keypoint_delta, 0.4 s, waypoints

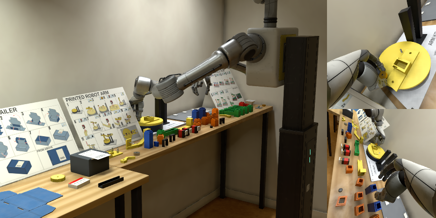R 228 412 2550, 0 100 0, -97 0 -22, 43, tips 14 21 134, 26 80 135, 7 80 135, -11 43 71. L -145 516 2324, 1 100 0, 46 -1 -89, 22, tips 16 -33 133, 26 -72 135, 6 -70 135, -11 -46 60. Base. Camera 604, 0 20 98, 100 0 0

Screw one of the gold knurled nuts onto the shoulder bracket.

R500500500504500501495500499t500500500i500500500m500501500r500500500 L501500501515500530481500473t500499500i500501500m500501499r500500500 B500500500
